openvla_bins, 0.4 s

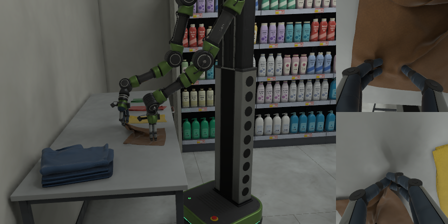R -270 70 1857, 5 95 30, 25 -30 92, 0, tips 0 -12 142, 12 -4 144, -12 -2 144. L -82 140 1702, 4 95 30, -4 -30 95, 40, tips 0 29 145, 12 -28 147, -12 -28 147. Base. Camera 1452, -4 -95 -30

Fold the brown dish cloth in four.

126 129 136 129 134 131 0 128 128 128 128 128 128 128 128 128 128 128 128 128 128 128 84 128 129 128 128 128 128 128 128 128 128 128 128
